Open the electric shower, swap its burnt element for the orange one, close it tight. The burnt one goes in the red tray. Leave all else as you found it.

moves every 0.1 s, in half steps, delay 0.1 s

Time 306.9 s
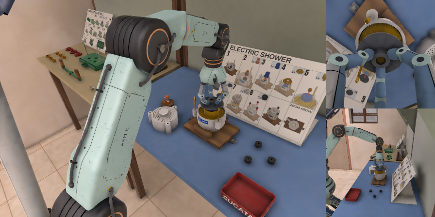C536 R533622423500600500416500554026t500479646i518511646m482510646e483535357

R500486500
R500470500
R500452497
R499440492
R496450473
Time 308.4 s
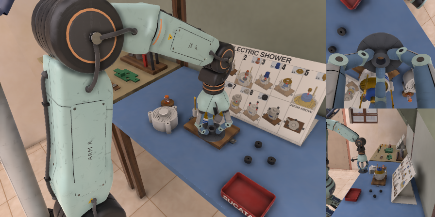C536 R525622379500600501416499554026t500479646i518511646m482510646e466519331

R497602485
R500598497
R500592500
R500568500
R499544502
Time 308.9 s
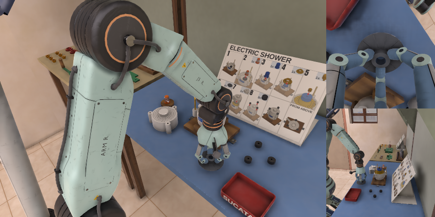C536 R524649374499600500416500554026t500479646i518511646m482510646e477524339

R499528502
R500516500
R500506500
hold
R500500500
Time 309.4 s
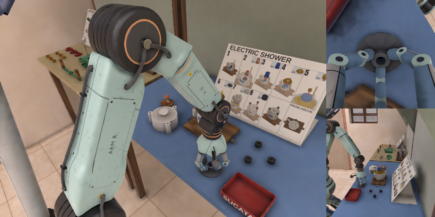C536 R524657374500600500416500554026t500479646i518511646m482510646e480527342

hold
Rt500509496i489493495m511494495
R500500500500498500500t500503499i496498499m504498499
Rt500499500i501500500m499500500
Rt500497500i503501500m497501500
R500500500t500495500i504502500m496502500
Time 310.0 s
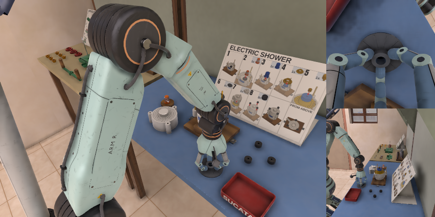C536 R524656374500600500415500553029t500478646i519512646m481511646e480527342

Rt500491500i507504500m493505500
Rt500493500
R500498500t500494500i505503500m495504500
R500486500t500491501i509505501m491505501
R500470500
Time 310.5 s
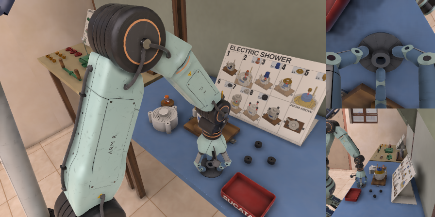C536 R524656374500600500415500553048t500468646i527516646m473516646e480527342

R500444500
R500420500t500498500
R500406500500502500500
R502402504
R505400519
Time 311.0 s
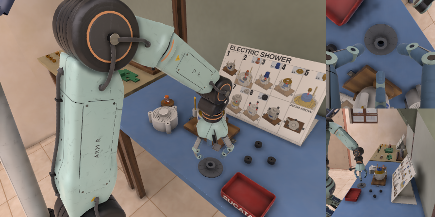C536 R524636375500600500416500554062t500461647i534520647m466519647e471521334

R508400540499502502500
R512408567
R516422588500502500500
R517448602500504500500
R520470612
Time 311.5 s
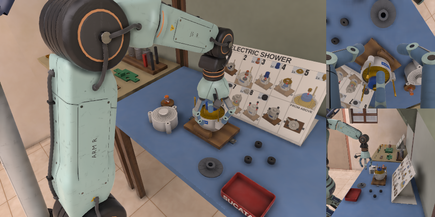C536 R527612391500600500417500555062t500461647i534520647m466519647e468520333

R522488616502502501500
R520500612502502501500
R516508594
R512518574502502501500
R507540542
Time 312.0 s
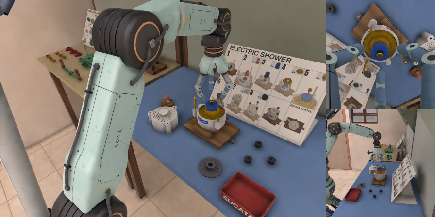C536 R533610419500600499418500557062t500461647i534520647m466519647e479530351

R504560521501502498500
R501566508
R500560503
R501544498
R500526497
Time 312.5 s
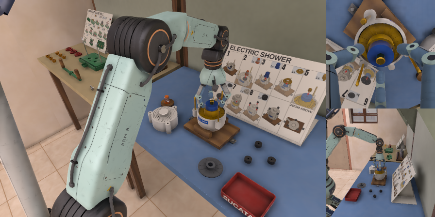C536 R533625423500600499419500558062t500461647i534520647m466519647e483536358

R498510499
hold
hold
R500500500500498500500t500506500i494497500m506497500
Rt500512500i489494500m511494500
R503500500502498501500t500509500i492495500m508496500
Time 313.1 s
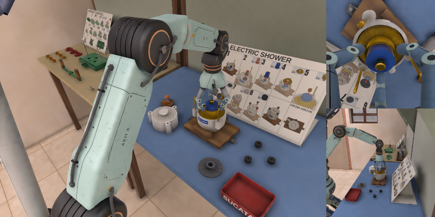C536 R533627423500600500418500557060t500462647i533519647m467519647e484536358

R503500500502496501500t500505499i493496498m507496498
Rt500510496i487492494m513492494
R499500502500498500500t500516494i480488490m521487490
Rt500516493i480488490
Rt500516494
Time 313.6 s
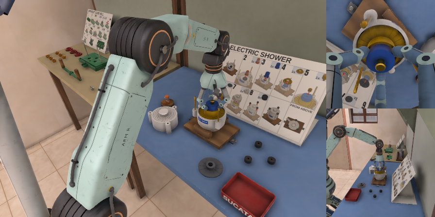C536 R534627423499600500417499555043t500470646i525514646m474515646e484536358

Ri481490492
hold
R500498500
R501486498
R501472498
R500454500
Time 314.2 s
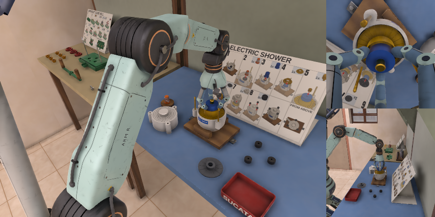C536 R534626423499600500417499555043t500471646i525515646m474515646e484536358

R500436500
R498418499
R498408499
R495418503
R488434508
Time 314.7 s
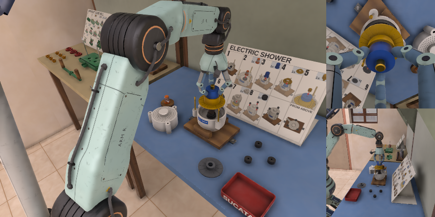C536 R533607423500600501417499555043t500471646i525515646m474515646e481533355

R468462520
R447482534
R424494549
R409498557
R405500559
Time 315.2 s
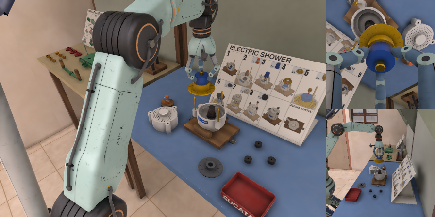C536 R522597430500600500417500555043t500471646i525515646m474515646e477532357

R402500560
R402500560
R402502560
R401512561
R404528561
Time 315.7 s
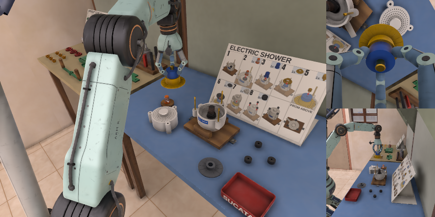C536 R495597447500600500417500555043t500471646i525515646m474515646e469535365

R412548557
R414566554
R421580549
R433588541
R452594530
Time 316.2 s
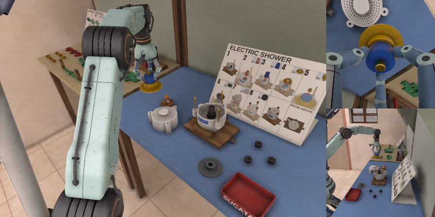C536 R471612463500600500417500555043t500471646i525515646m474515646e461544378

R469600519
R488598508
R499588502
R500568500
R500544500
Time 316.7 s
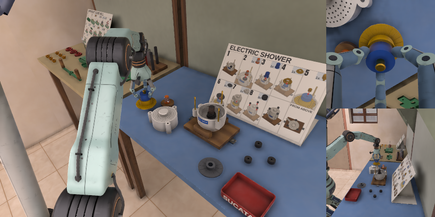C536 R464639468499600500417500555043t500471646i525515646m474515646e459552385

R501528498
R503516500
hold
hold
R500500500500498500500t500512496i486492494m516491493
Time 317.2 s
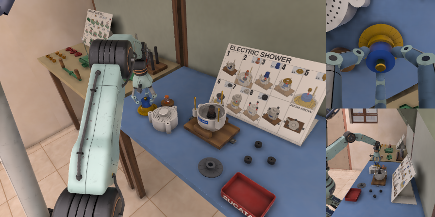C536 R464646468499600500417499555043t500471646i525515646m474515646e459554387

R500498500t500504499i495497499m506497499
Rt500499500i501500500m499500500
Rt500497500i502501500m497501500
Rt500495500i504502500m496502500
Rt500491500i508505500m492505500
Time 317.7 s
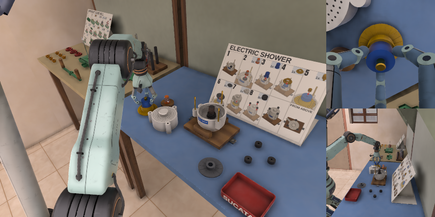C536 R464646468499600500416499555047t500468646i527516646m472516647e459554386

R500498500t500496500i504502500m496502500
R500486500m499501500
R500470500
R501444498
R505420497
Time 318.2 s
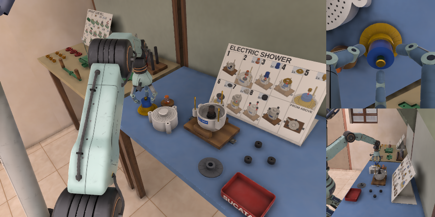C536 R464642468499600500416499555059t500463646i532519646m468519647e459553386

R517408488
R536402478
R559406463
R575422453498502499500
R588444446
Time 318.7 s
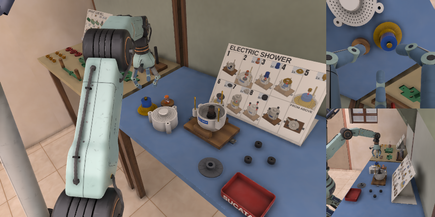C536 R471618463499600501416499555058t500463646i532518646m468519647e462544377

R595464441
R598484440499502502500
R600496437
R599500439498502499500
R599500439
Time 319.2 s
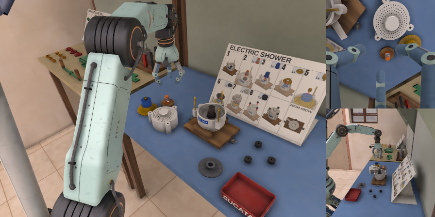C536 R497609446499600501417499556058t500463646i532518646m468519647e470535365

R599500439
R600500437
R592500441498502499500
R583502449
R562514463
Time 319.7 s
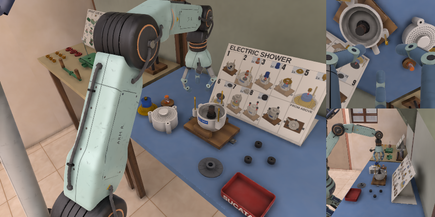C536 R524609429499600500418499557058t500463646i532518646m468519647e478533357

R539532475
R520558488500502500500
R507578498
R500576500
R499564502
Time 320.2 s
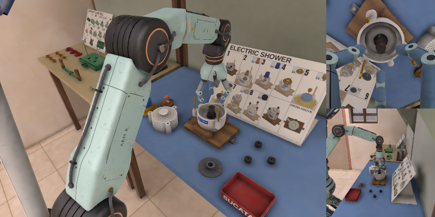C536 R534621423499600500418499558058t500463646i532518646m468519647e483535357

R499542502
R500524500
R498512499
hold
hold
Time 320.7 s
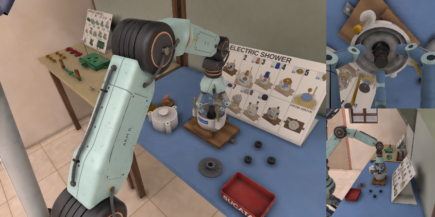C536 R534632423499600500418499558058t500463646i532518646m468519647e485537359

hold
R500500500500498500500t500505500i495497500m506497500
Rt500511500i490494500m511494500
R502500501498498499500t500511500i490494500m511494500
Rt500512500i490494500m511493499
R500500500500496500500t500512500i489494500m511493499
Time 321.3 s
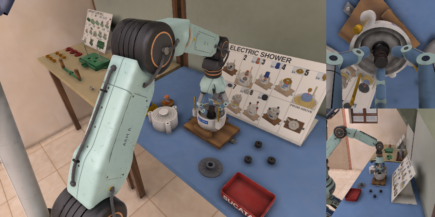C536 R534632423500600500418500557039t500472646i524514647m477514647e485538359

Rt500504500i497498499m502499499
R501500498500498500500t500506497i491495496m509495496
R500500500500498500500t500513493i483490490m518490490
R500500500500496500500t500520490i475486484m526485484
Rt500519490i475486484
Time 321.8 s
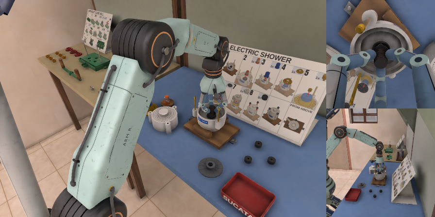C536 R534632423500600500416500555019t500483645i516509645m486508645e485538359

R500500500500498500500i475487484
R500500500500498500500m524486484
R500500500500496500500
hold
hold
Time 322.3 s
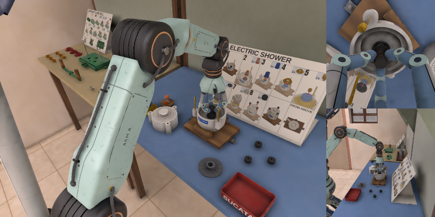C536 R534632423500600500415500552018t500483645i516508645m486508645e485538359

R500488500
R500476500
R500456500
R500438500
R500418500
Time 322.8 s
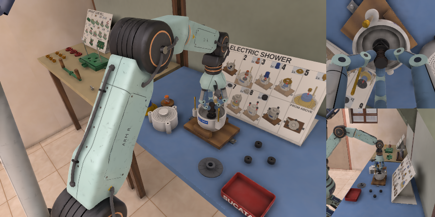C536 R534626423500600500414500552018t500483645i516508645m486508645e484536358

R500408497
R502418491
R502440481
R507466459
R513486433
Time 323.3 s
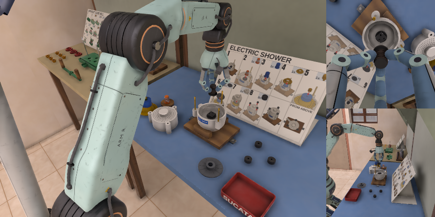C536 R534605421500600500414500552018t500483645i515508645m486508645e481532354

R516494407
R521498393
R522508388
R520522387
R519544392
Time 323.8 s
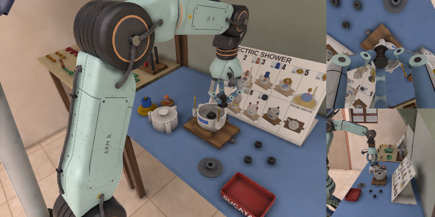C536 R538604396500600501414499552018t500483645i515508645m486508645e475524340

R520562397
R519574404
R518580406
R516582407
R517580410
